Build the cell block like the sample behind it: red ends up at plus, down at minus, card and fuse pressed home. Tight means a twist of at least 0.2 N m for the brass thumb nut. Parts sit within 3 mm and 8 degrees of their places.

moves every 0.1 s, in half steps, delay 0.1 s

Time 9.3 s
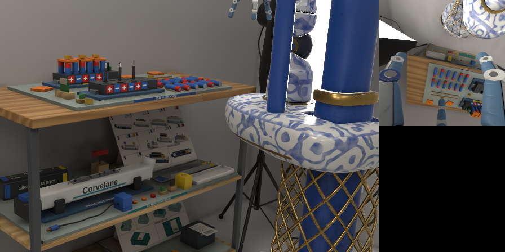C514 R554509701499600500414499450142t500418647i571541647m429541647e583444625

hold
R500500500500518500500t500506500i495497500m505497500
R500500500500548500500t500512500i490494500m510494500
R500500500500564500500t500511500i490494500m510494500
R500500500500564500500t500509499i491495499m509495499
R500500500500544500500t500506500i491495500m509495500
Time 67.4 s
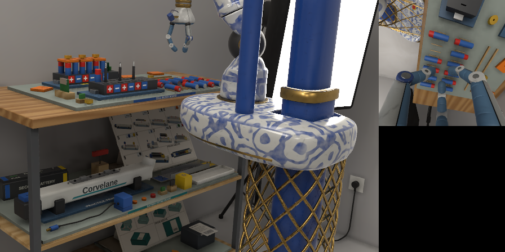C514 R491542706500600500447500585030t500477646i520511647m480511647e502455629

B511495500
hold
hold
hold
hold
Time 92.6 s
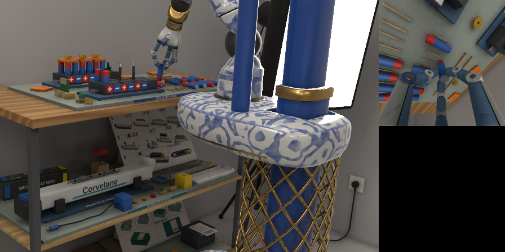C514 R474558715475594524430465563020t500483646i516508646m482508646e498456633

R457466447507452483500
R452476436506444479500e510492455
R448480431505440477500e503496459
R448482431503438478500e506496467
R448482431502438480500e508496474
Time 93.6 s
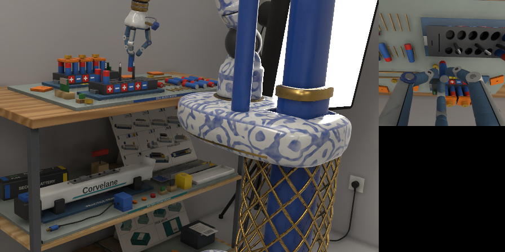C514 R449546682488599511405492468020t500483646i516508646m482508646e503452617

R448482431496436487500
R448480431496436487500e482510489
R449482433494438489500e478514490
R449482433492440490500e477514493
R460486450493452492500
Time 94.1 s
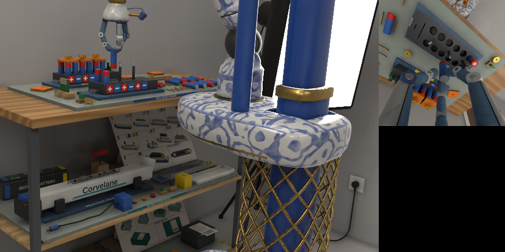C514 R434541661497600503443501418020t500483646i516508646m482508646e500454614

R472490465494466496500
R487496481496482499500
hold
hold
hold
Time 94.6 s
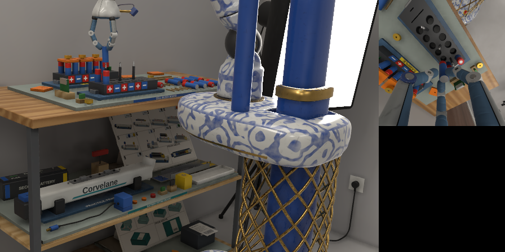C514 R429539654500600500462500407020t500483646i516508646m482508646e497455614

hold
hold
hold
hold
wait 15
R502514499495500504500
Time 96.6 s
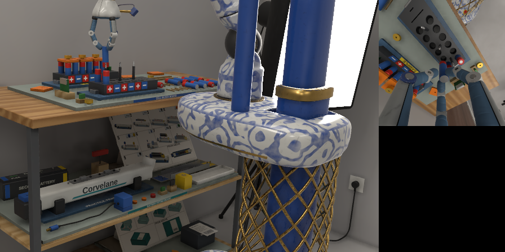C514 R430539655500600500462500408020t500483646i516508646m482508646e497455614

R503532501488500508500
R503544501490500508500
R503550501
R502540499
R500526500
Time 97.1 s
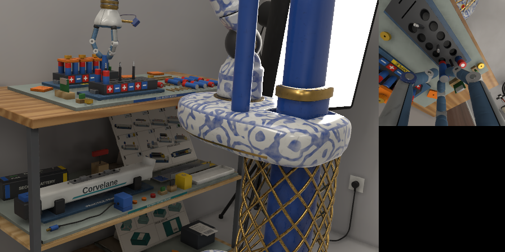C514 R430546655496600494462493408020t500483646i516508646m482508646e496456616

R500524500
R500528500
R500530500e485510494
R500528500
R500518500
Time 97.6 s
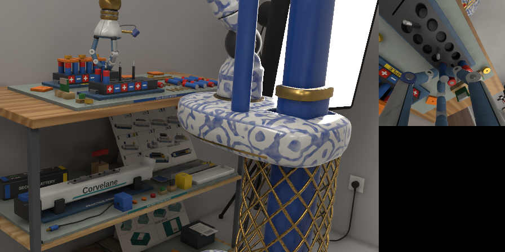C514 R430556655496600494462493408020t500483646i516508646m482508646e492458616

hold
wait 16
Ri497500499
Rt500498500i499501500m502501499
Rt500496501i502503501m500502500
Rt500496501i502503501m499502501
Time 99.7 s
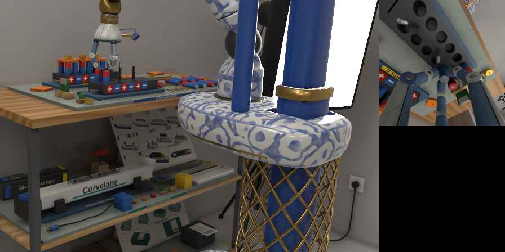C514 R430558655496600494462493408020t500483646i516508646m483508646e491459616

R500484500t500497501i502503501
R502456499i501502500m499501500
R512430505500508500500t500497500i502501500m498501500
R530416515499520498500t500498500
R551434528499536496500m499501500e547474502
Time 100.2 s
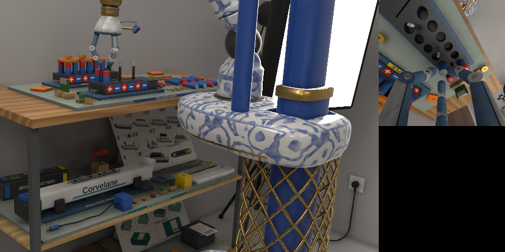C514 R431550655495600494460493409027t500478647i519511647m481511647e496456616

R574476541500554494500e540480502
R587512547500564494500e535484503
R590528551500566494500
R590532551501566496500
R589532549501566496500
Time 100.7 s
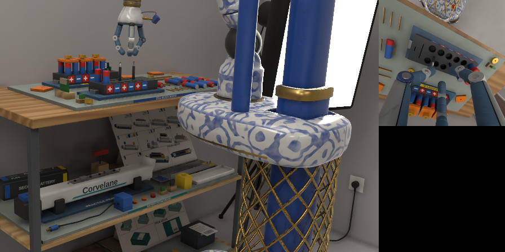C514 R450545666496600495422494438030t500477647i520511647m480511647e507450617

R591530548501566496500e513494506
R589532549500566494500
R589532549502566493500
R590532551503566495500
R589530549503566497500
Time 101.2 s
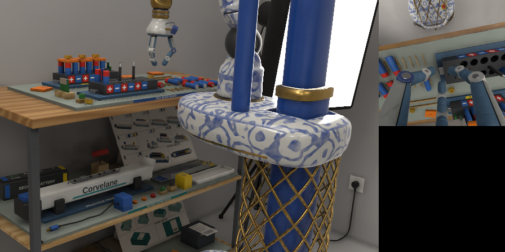C514 R471552678498600497401497489030t500477647i520511647m480511647e510449620

R589530549503566497500e472512518
R588530549503566495500e463518523
R585530548501564497500e462520533
R574526539501554497500
R554518529501538497500
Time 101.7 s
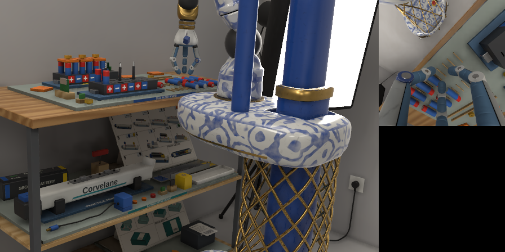C514 R495561691499600499412500548030t500477647i520511647m480511647e503452627

R531510517501522497500
R513504508502510499500
hold
hold
hold
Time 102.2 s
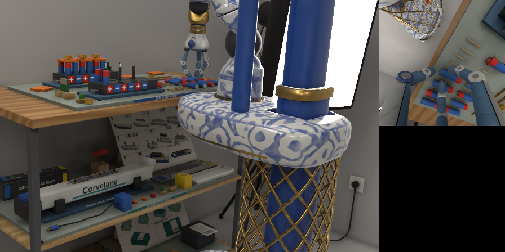C514 R506564697500600500428500569030t500477647i520511647m480511647e500454631

hold
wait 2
R509520508
R518538515
R517546513500498500500
R511540507
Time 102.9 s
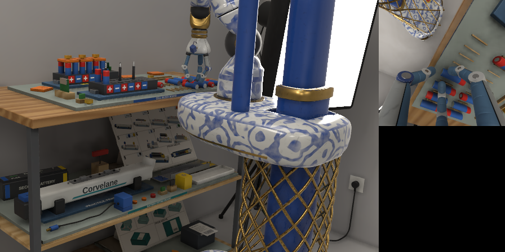C514 R508570699500600500428500569030t500477647i520511647m480511647e499455635

R505528503
R501518502t500503500i497498500m503498500
Rt500505500i495497500m505497500
R498502501t500505500i495497500
R498500501t500501499i498499499m501499499
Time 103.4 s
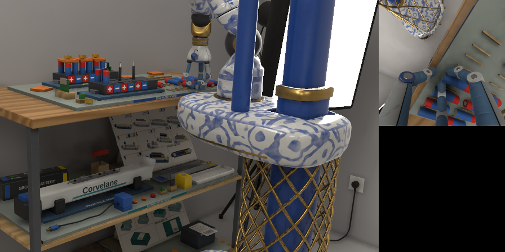C514 R509575700500600500427500568023t500481647i517510647m483510647e497458640

Rt500502498i495498497m504498497
R498500501
hold
Rm504499499
hold
hold
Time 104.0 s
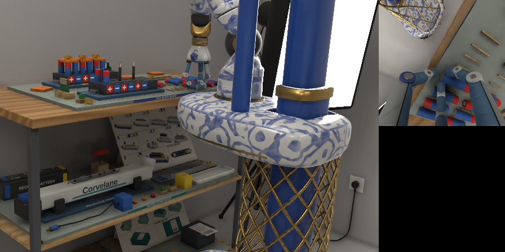C514 R508576700500600500427500568020t500483645i516508646m483508646e496458641

hold
hold
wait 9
R499486503503500501500
R496472506506500504500
R494466506509500510500e531476477
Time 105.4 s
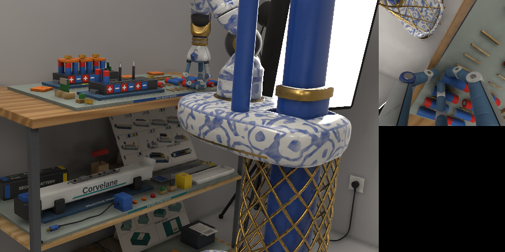C514 R508575700500600501427499568020t500483645i516508646m483508646e497458640

R490466509513500515500e541474476
R484468516516500516500
R481472519516500518500
R478476522516500518500
R478476522516500518500
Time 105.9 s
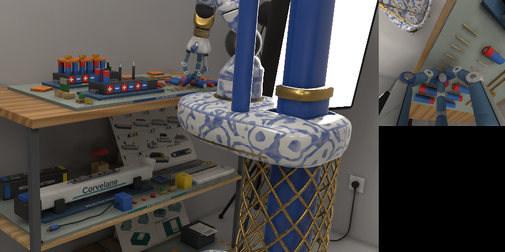C514 R504566704487598513428482567020t500483645i516508646m483508646e508451634

R479468519513500515500
R478458511509498510500i499499499
R469448489505492503500i499500500
R460446467503484495500t500498502i502501502m499501502
R453456452501478489500t500497502i503502502m499501501e541488457
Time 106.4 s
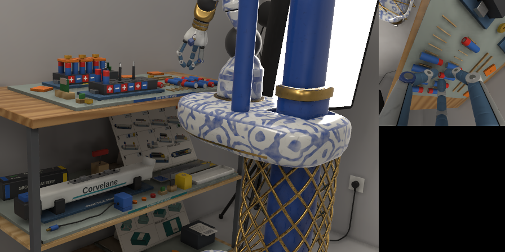C514 R497556707477595522429468563015t500483645i513507644m486507645e520446629

R447470446498476488500t500501500i499499500m503499499e492500450
R439472442498474488500t500503500i499500500m501500500e463506438
R432466432498470488500t500503499i497498499m503498499e461510431
R425462426498466486500t500501501i500500501m499500501e468512433
R422462422498464486500t500501499i498499499m502499499
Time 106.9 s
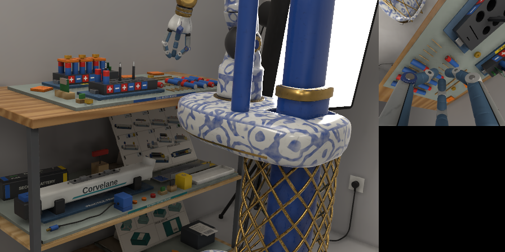C514 R483546692482597517414476545015t500484646i513508646m487507646e520446614

R420462423496464487500t500502499i497498499m503499499
R421462420494464487500t500500501i501500501m499501501
R421462420494464487500t500499501
R420462423494464487500
R420462423492462488500i501501500
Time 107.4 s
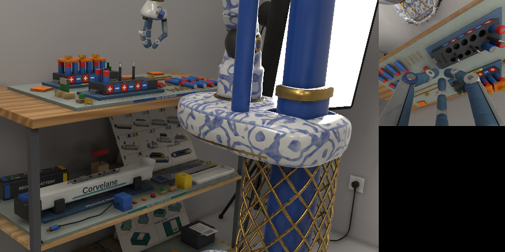C514 R462536670491599510402489515013t500485646i513507646m488507646e515449602

R420464421491462490500
R422476422491464490500e464516493
R432510432491468492500e449524487
R443544447492474494500
R467554469495484497500
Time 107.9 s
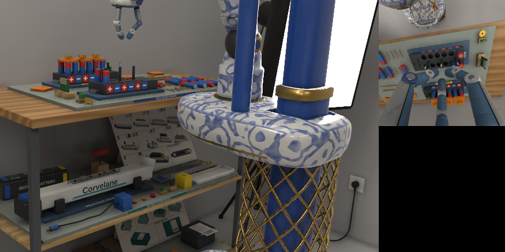C514 R443530650499600503401500483015t500484646i513508646m487508647e507453599

R487544487
R499524498
hold
hold
hold
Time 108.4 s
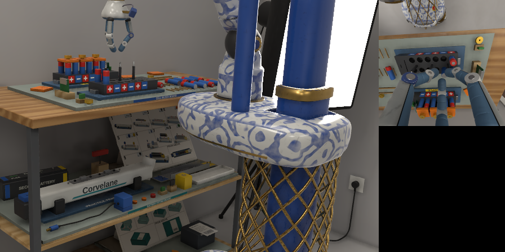C514 R439539646501600501403501476015t500484646i514508646m487508647e501456598

hold
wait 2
R500490500t500496500i503502500m497502500
R500482500t500491500i508505500m492505500
R500486500t500491500i508505500m491505500
hold
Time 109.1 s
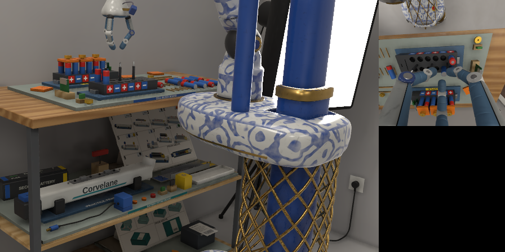C514 R439537646500600500403500476026t500478646i518511646m482510647e502455599

hold
hold
Ri501500500
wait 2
R522508516500508500500t500501500i499499500m502499500
R545518536500518500500t500504499i494497498m506496498e512492505
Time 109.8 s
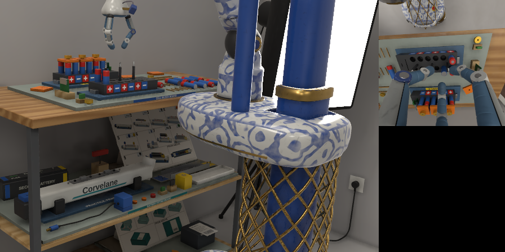C514 R439537646500600500403500477036t500474646i522513646m477513647e502455599

R568528554500530500500t500501500i499500500m501499500e513490508
R582534564500536500500t500503499i496498498m504497498e515490514
R590536570500538500500t500500501i501500501m499501501e511490520
R590536570500538500500t500502499i498499499m503499499e503494522
R588538570502538499500t500505498i494496498m507496497e495496525
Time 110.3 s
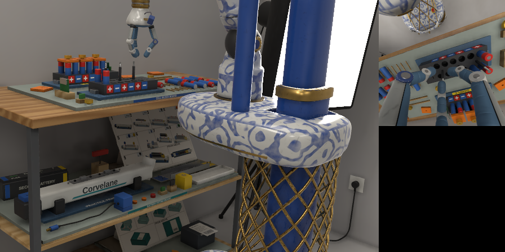C514 R459545662500600500400500506029t500477646i519511646m481511646e506453602

R588538570502540499500t500499501i501501501m499501501e488500529
R590536570501540497500e482502535
R590536570501538497500i504502502e478506543
R591538571502538499500t500499500e474508550
R589538572502540499500m499500500e471512558
